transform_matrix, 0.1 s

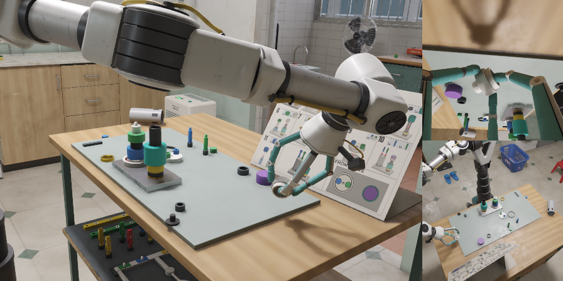R 464 -560 876, 2 51 -86, -85 46 25, 29, tips 0 -30 199, 0 0 197, -27 16 199. Base. Camera -204 -1025 1240, 66 68 -31, 72 -69 3
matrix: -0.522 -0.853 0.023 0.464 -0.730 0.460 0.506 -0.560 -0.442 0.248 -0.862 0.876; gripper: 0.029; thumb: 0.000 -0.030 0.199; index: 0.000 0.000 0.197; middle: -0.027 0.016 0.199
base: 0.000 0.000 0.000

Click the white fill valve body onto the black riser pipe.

matrix: -0.840 -0.541 -0.033 0.453 -0.422 0.615 0.666 -0.513 -0.341 0.574 -0.745 0.880; gripper: 0.014; thumb: 0.000 -0.025 0.198; middle: -0.022 0.009 0.198
